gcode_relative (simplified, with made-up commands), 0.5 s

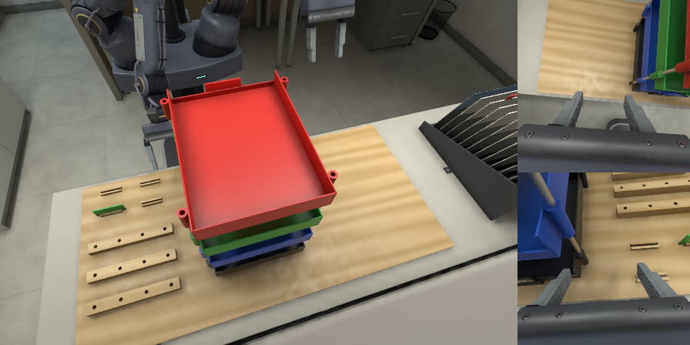R 518 -85 81, 70 0 -71, 0 -100 0, 96. L 505 343 352, 42 0 -91, 1 -100 0, 60. Base. Camera 1012 9 749, -50 17 -85, 29 96 3

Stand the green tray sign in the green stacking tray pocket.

T1 G91 G1 X23.2 Y-111.4 Z1.7
